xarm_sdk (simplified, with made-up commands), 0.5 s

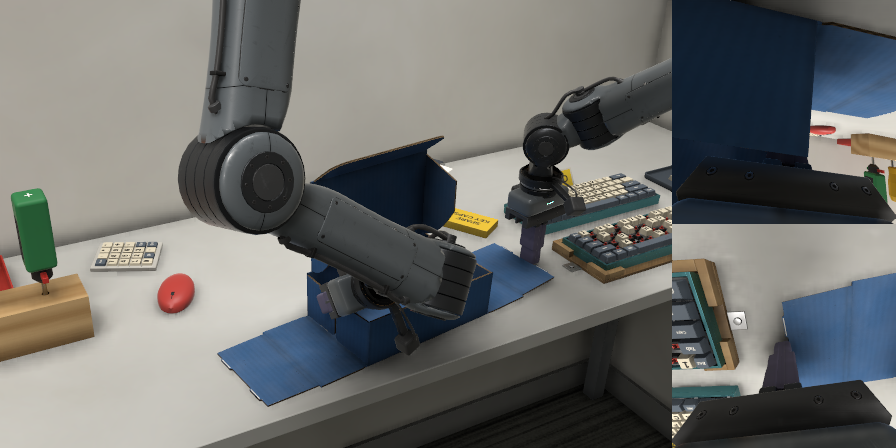R 126 -273 819, 0 -1 -100, -3 100 -1, 0. L 140 124 857, 78 2 -62, -2 100 0, 2. Base. Camera -701 687 1518, 73 -50 -47, -56 -83 1
right.set_servo_cartesian([126.1, -273.0, 819.3, -179.6, 0.2, -178.1])
right.set_gripper_position(0)
left.set_servo_cartesian([140.1, 124.0, 857.4, -179.9, 51.4, -178.5])
left.set_gripper_position(18)
base.move(0.0, 0.0, 0.0)

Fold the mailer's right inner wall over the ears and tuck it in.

right.set_servo_cartesian([125.0, -257.6, 858.6, -182.3, 1.1, -178.1])
left.set_servo_cartesian([137.3, 122.5, 851.7, -180.2, 50.0, -179.0])
left.set_gripper_position(7)
base.move(-0.1, 0.0, 0.0)
